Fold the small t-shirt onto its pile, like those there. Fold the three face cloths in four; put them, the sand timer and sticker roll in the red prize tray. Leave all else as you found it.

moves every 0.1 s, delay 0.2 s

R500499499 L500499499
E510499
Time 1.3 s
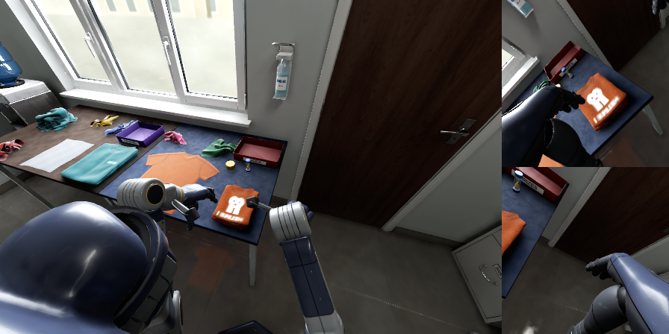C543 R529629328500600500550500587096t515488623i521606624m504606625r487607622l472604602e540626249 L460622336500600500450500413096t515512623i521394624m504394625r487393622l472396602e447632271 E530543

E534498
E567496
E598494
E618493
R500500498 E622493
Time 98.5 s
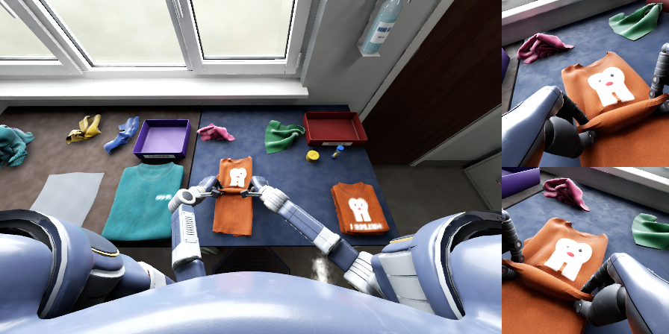C560 R497687333461592500499500600000t516535624i517551626m506545563r490542556l478542551e572626251 L466687332539592500501500400000t516462624i517446626m507456564r490459558l479460552e469624235 E500560

R500477499 L500477499499500501500e505498500
R500476499 L500476499r500499499
R500476499500499499500 L500476499r500499499
R500476499e498501498 L500476499
R500476499500500500500 L500477499
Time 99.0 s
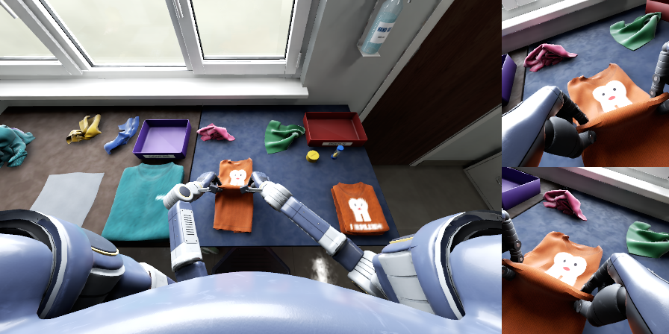C560 R497676333461592500499500600000t515535624i517551626m506545563r490543556l478542551e574626252 L465676332538592500501499400000t516462624i517446626m507455563r490458556l478458551e471623234 E500560

R500476499 L500477499
R500477499 L500477500500501500500
R500480499 L499480500
R500483499 L499484499
R499488499 L500488499
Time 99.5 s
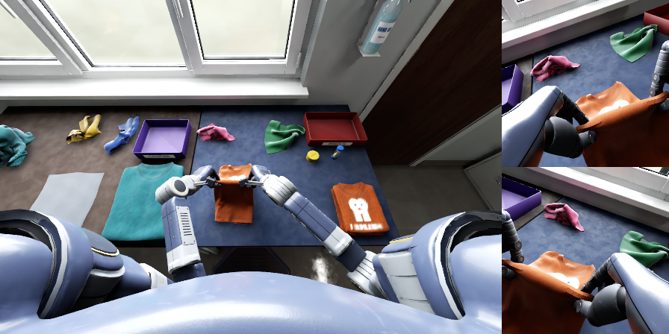C560 R497663333461592500499500600000t515535624i517551626m506545563r490543556l478542551e574626251 L466663332538592500501499400000t516462624i517446626m507455563r490457556l478458551e470623234 E500560

R500492499 L500491499
R500495499
hold
hold
hold
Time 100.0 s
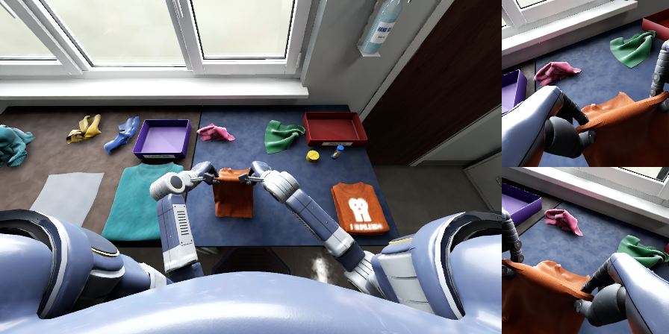C560 R497657333462592500499500600000t515535624i517551626m506545563r490543556l478542551e572626251 L466658332538592499500499400000t516462624i516446626m507455563r490457556l478458551e469624235 E500560

hold
Ri510456469
L499499499
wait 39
R500500499
Ri510456469e506498506
Re511496510
R500497499e508497509 L500498500
R500493499e502499504 L500494499
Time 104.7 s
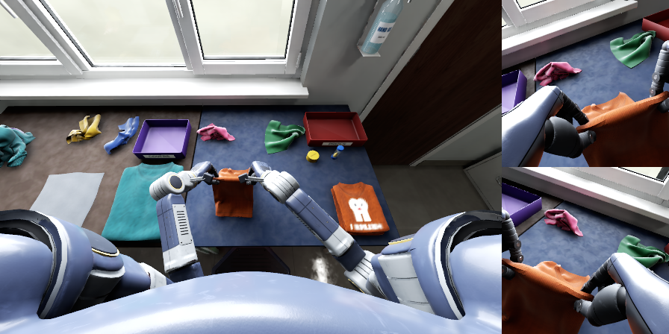C560 R497657333461592500499500600000t515535624i517552626m506545563r490543556l478542551e573626252 L465657332538592499500499400000t516462624i516445626m507455563r490457556l478458551e469624235 E500560

R500488499 L499488499
R500483499 L499483499
R499478500 L500478500e494503506
R499473501 L500472501500500499500e490505509
R500470501e474507498 L499469501e482507510
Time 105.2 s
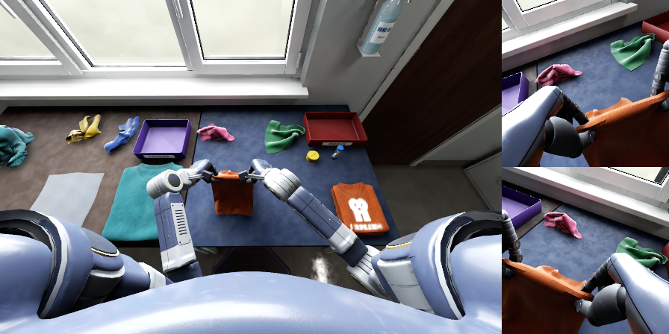C560 R497652333461592500499500600000t515536624i517552626m506545563r490543556l478542551e574626254 L465653332538592499500499400000t516462624i516445626m507455563r490457556l478458551e467624235 E500560

R500469501e486503510 L499469502
R502470504 L501469505501500499500
R505472510 L503471509
R508475515 L508474513500500500500
R511478518 L511478517
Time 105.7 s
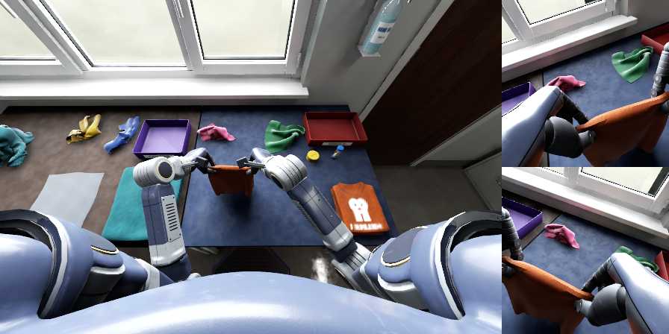C560 R497637334462592499499500600000t515536624i517552626m506545563r490543556l478542551e567627259 L465637334539592500501500400000t516462624i516445626m507455563r490457556l478458551e456628242 E500560

R513481520 L514482520
R515484521 L515485522
R517487522 L516487523
R518490523 L517489523
R517492522 L517491522
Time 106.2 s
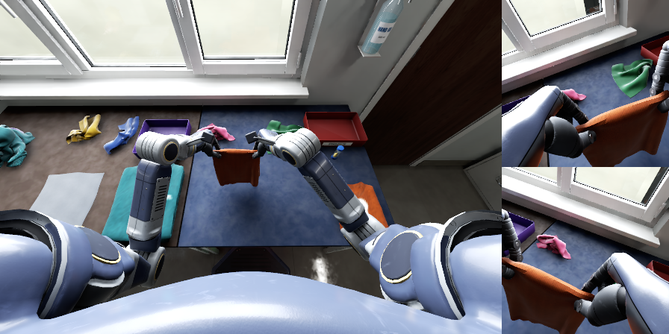C560 R504625344462592500499500600000t515536624i517552626m506545563r490543556l478542551e575621275 L471626344539592500501500400000t516462624i516445626m507455563r490457556l478458551e429626260 E500560

R514494519 L515494519
R511496514e508493508 L511496514
R508497510e507494506 L507497510
R506498506 L505497506
hold
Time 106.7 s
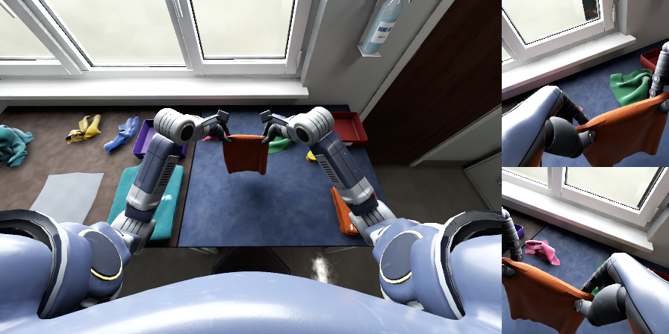C560 R511622355461592499499500600000t515536624i517552626m506545563r490543556l478542551e579616282 L480622355539592500501499400000t516462624i516445626m507455563r490457556l478458551e422620277 E500560

hold
R500499499
L500500499
hold
B499498500
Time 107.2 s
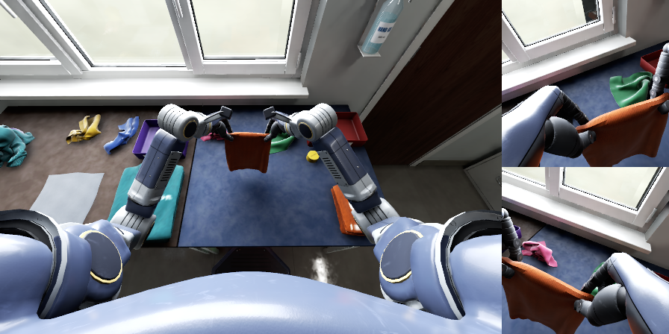C560 R513621357461592500499500600000t515535624i517552626m506545563r490543556l478542551e580616283 L481621357539592500501500400000t516462624i516445626m507455563r490457556l478458551e422619279 E500560

B498492500
B496483500
B494475500
B492467500
B491460500
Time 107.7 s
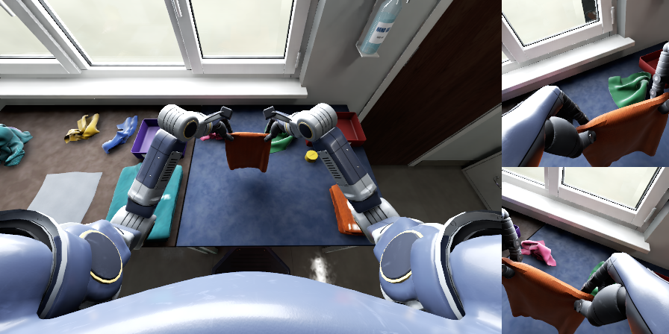C560 R513621357462592500499500600000t515535624i517552626m506545563r490543556l478542551e582616283 L482622357540592500501500400000t516462624i516445626m507455563r490457556l478458551e423619278 E500560

B489453501
B488448501
B487443501
B486439500
L501499499 B484436500
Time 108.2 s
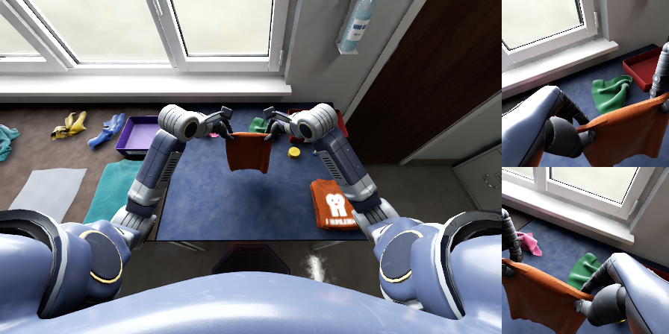C560 R513621357462592500499500600000t515535624i517552626m506545563r490543556l478542551e581616283 L481622357539592500501500400000t516462624i516445626m507455563r490457556l478458551e422619279 E500560

B484434500
B484433501
Ri510456469 B484433501
B484434500
B485436500
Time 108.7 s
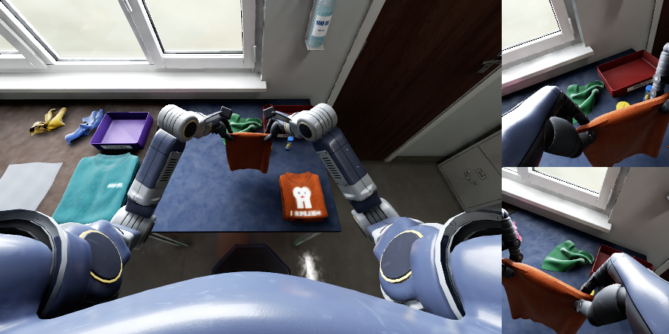C560 R513621358461592500499500600000t515535624i517552626m506545563r490543556l478542551e580616283 L481621357539592500501500400000t516462624i516445626m507455563r490457556l478458551e421619279 E500560

B486439500
B487443501
B488449501
B489455500
B491461500
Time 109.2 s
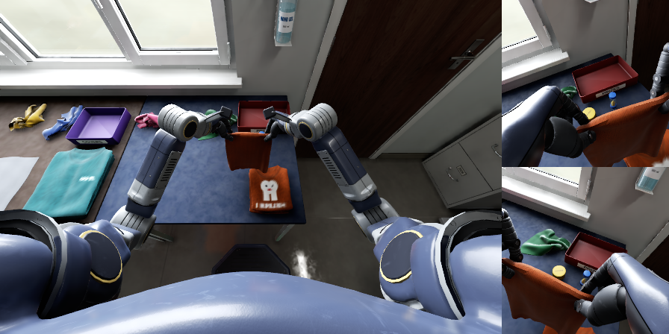C560 R513621358461592500499500600000t515536624i517552626m506545563r490543556l478542551e580616283 L481621358539592500501500400000t516462624i516445626m507455563r490457556l478458551e421619279 E500560

B493468500
B494476500
B496484500
B498493501
hold
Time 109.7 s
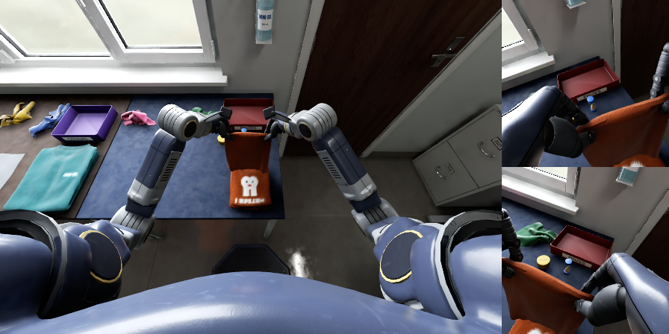C560 R512622358461592500499500600000t515536624i517552626m506545563r490543556l478542551e579616283 L480621358539592500501500400000t516462624i516445626m507455563r490457556l478458551e420619279 E500560

hold
hold
hold
hold
hold
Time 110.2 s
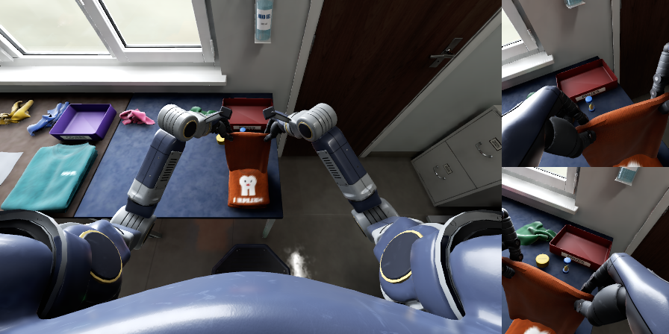C560 R513622358462592500499500600000t515536624i517552626m506545563r490543556l478542551e581616283 L481622358539592500501500400000t516462624i516445626m507455563r490457556l478458551e422619279 E500560

hold
hold
hold
hold
hold
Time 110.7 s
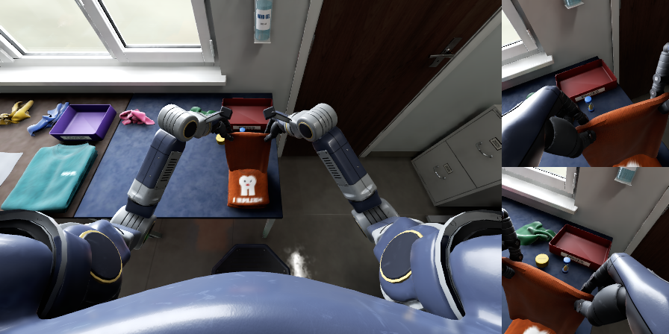C560 R513621358461592500499500600000t515536624i517552626m506545563r490543556l478542551e580616283 L481621357539592500501500400000t516462624i516445626m507455563r490457556l478458551e422619279 E500560

hold
hold
hold
hold
hold
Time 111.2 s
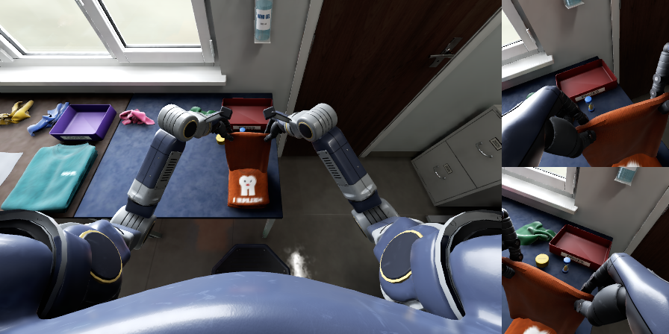C560 R513621358461592500499500600000t515536624i517552626m506545563r490543556l478542551e580616283 L481621357539592500501500400000t516461624i516445626m507455563r490457556l478458551e421619279 E500560

hold
hold
hold
hold
hold
hold
hold
hold
hold
hold
hold
hold
Ri510456469
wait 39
Ri510456469
R500499500 L500500500
R500500503 L500500503
R501501506501500500500 L500500506501500500500
R501501510 L501501510
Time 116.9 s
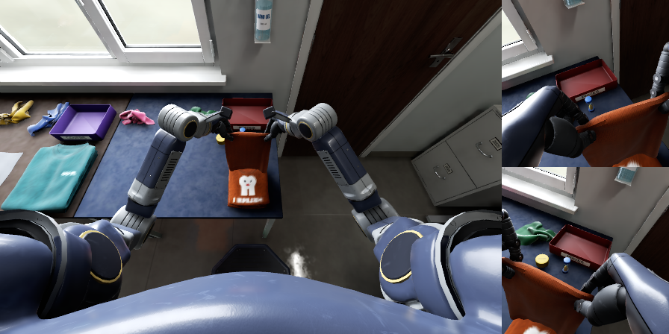C560 R513621358461592500499500600000t515536624i517552626m506545563r490543556l478542551e580615283 L481622358539592500501500400000t516461624i516445626m507455563r490457556l478458551e422619279 E500560

R501502514502500500500 L501502514502500500500
R502504517503500500500 L501504517503500500500
R502507519503500500500 L501506519503500500500
R502509519503501501500 L501509519503500500500
R501512516504501501500 L501512517504500500500
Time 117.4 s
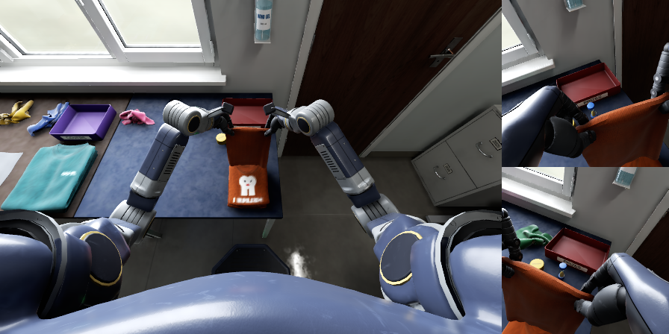C560 R514623366462592503499497600000t515536624i517552626m506545563r490543556l478542551e580614285 L481623366539592503501503400000t516461624i516445626m507455563r490457556l478458551e421617282 E500560

R501516512504500500500 L501516512505500500500
R501519507505500500500 L501519506505500500500
R501521501506500500500e497510484 L500521501506500500500
R501520494506501500500e496512478 L500520495507500500500
R500516486506500500500 L500516486506500500500
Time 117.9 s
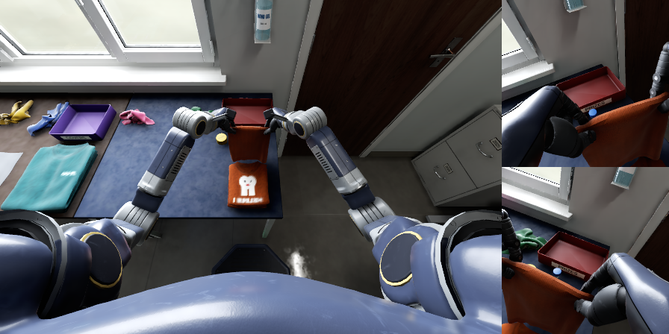C560 R514632373461592509499489599000t516536624i517552626m506545563r490543556l478542551e578616283 L482632373539592510500510401000t516461624i516445626m507455563r490457556l478458551e423618281 E500560

R500512480505500500500 L500511480505500500500
R500509477505500500500 L499508477505500500500
R500507477505500500500 L500508476504500500500
R500507476505500500500 L500507476505500500500
R500507477505500500500 L500507478505500500500
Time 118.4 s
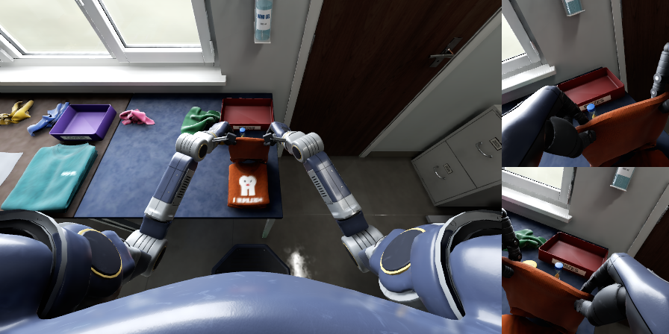C560 R514640365461590519500479598000t516536624i517552626m506545563r490543556l478542551e573624267 L482640365539590519500521402000t516461624i516445626m507455563r490457556l478458551e430626265 E500560

R500506480504500500500 L500505481505500500500
R499504484503500500500 L500503484504500500500
R499502488503500500500e450498475 L500503488503500500500
R500501492e461496484 L500503492
R500501496e481497493 L499501496
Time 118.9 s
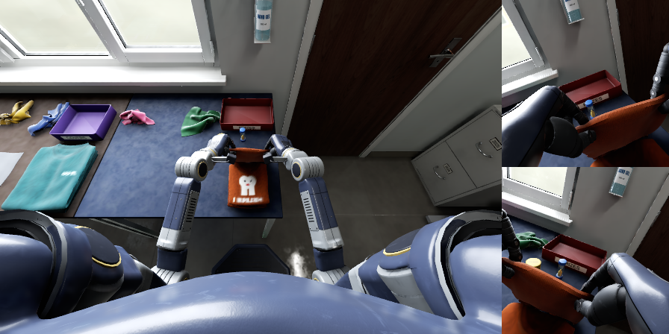C560 R514643356461588526500472596000t516536624i517552626m506545563r490543556l478542551e551629246 L482643356539588527500529404000t516461624i516445626m507455563r490457556l478458551e447629245 E500560

Re496499498
hold
hold
hold
hold
